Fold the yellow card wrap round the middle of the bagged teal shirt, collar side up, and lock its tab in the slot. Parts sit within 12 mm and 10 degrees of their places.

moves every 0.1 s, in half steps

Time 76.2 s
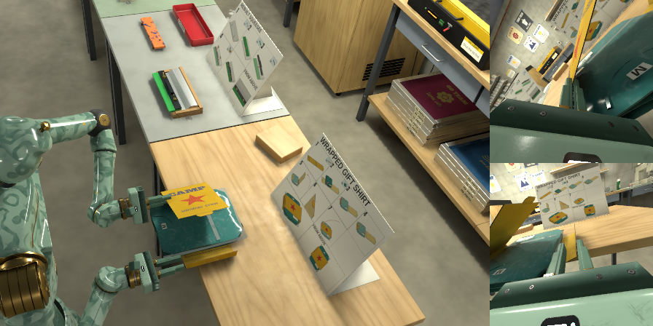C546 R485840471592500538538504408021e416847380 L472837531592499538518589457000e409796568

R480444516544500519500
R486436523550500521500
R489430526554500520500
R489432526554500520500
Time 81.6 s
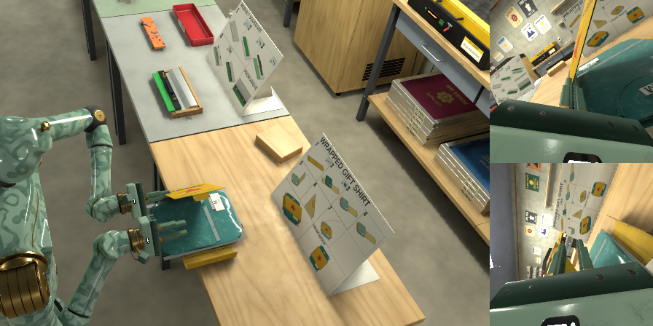C546 R486816483593500538518588456021e407851406 L471834534593500538527570434000e404796573

R472554459509500503500e461500434 L488482530446500478500
R488574466513500504500e467498440 L487484532446498478500
R499584472515500505500e470496452 L487488532448498480500e462494525
R501582477515500507500e474494464 L486492529451500481500e465494522
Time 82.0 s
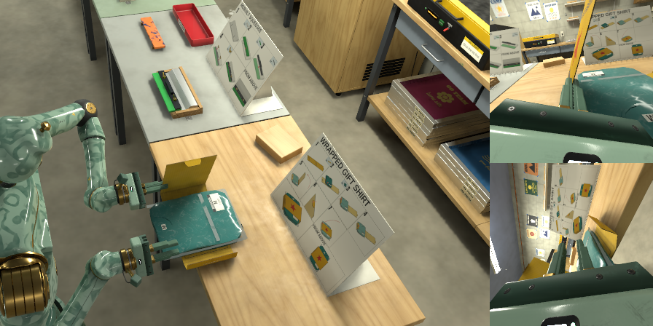C546 R482830475592500538515592464021e399851393 L468830541592500538536532412000e395796579

R501562484511500506500e484494478 L489494521467500487500
R501540490508500503500 L494498513481498494500
R502520494 L498498506491498497500
hold
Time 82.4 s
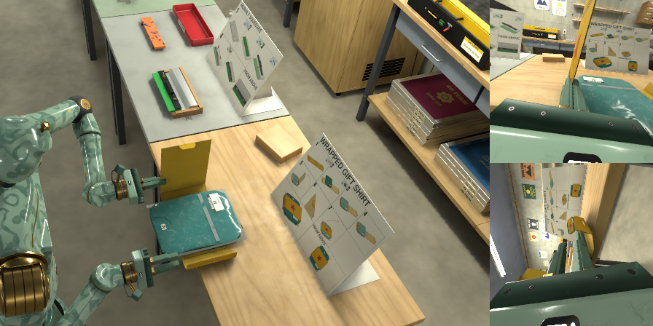C546 R482840473592499538513594470021e397850389 L467830544592500538538513408000e391796581

hold
L500500500502500501500
hold
hold
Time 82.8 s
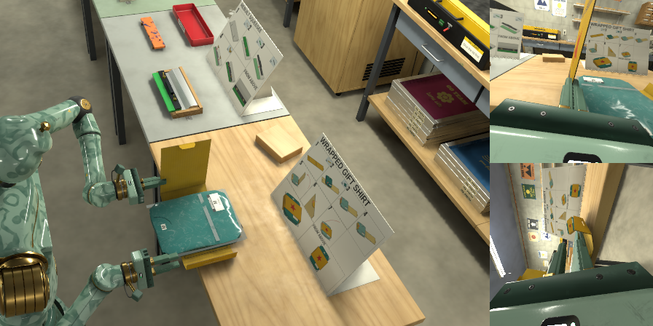C546 R482840473592500538513594470021e397850389 L467830544592500538538514408000e391796581

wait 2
R499498502
hold
R498498499
hold
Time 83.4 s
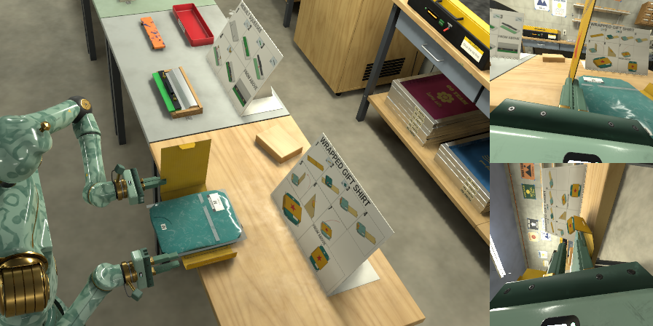C546 R482840473592500538513594470021e397850390 L467830544592500538538514408000e391796581

hold
R500508500
R503518499
R503532497499502502500
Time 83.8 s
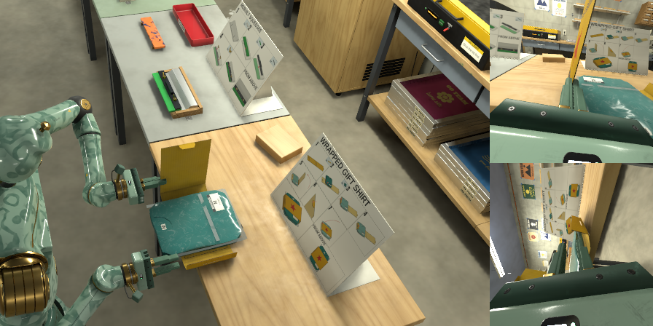C546 R483842473593500538513594470021e397850389 L467830544592500538538514408000e391796581

R505544497
R512540502
R521530505
R527516509
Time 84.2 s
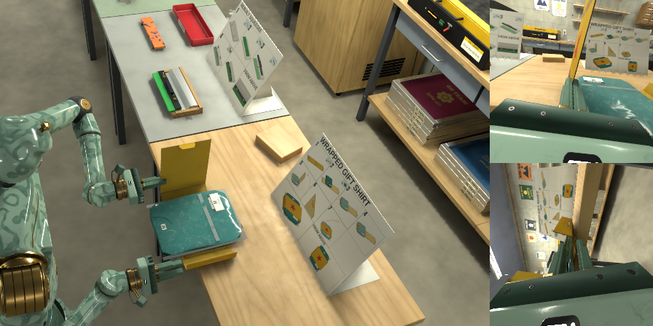C546 R485850473593500537512594469021e398850390 L467830544592500538538514408000e391796581

R530504512
R524500510
R515500505499500502488
R506498502
